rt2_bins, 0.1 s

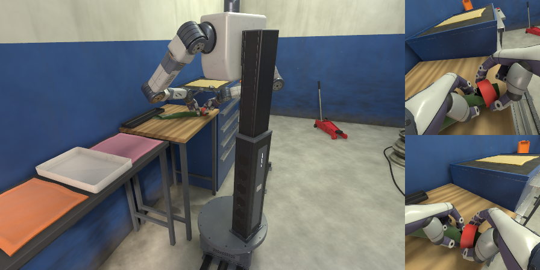R 412 -167 874, 40 49 -77, 78 -63 0, 52, tips 15 12 125, 24 79 125, 7 80 125, -10 43 56, -22 42 51. L 435 -134 859, -24 -29 -93, -77 63 0, 15, tips 15 -29 124, 24 -57 126, 6 -61 125, -9 -40 65, -21 -39 59. Base. Camera -636 848 1343, 66 -63 -41, -70 -72 -3

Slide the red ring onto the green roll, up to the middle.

0 128 128 128 128 128 128 156 128 128 128 128 128 128 128 128 128 128 128 128 128 128 128 128 128 128 128 128 128 222 128 128 128 128 128 128 128 128 128 128 128 128 128 128 128 128 128 128
